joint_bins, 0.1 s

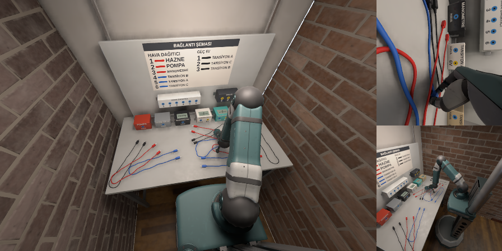R joints 16 51 126 -50 -55, 545 -161 14, 28 -60 -75, 91 42 0, 3, tips 16 34 124, 16 58 126, 7 45 63. Torso joints 724. Base. Head -7 50. Camera 16 164 811, 64 -8 -77, -12 -99 0

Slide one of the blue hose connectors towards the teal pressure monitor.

128 128 128 128 128 0 129 130 127 129 126 127 128 128 128 128 128 128 128 128 128
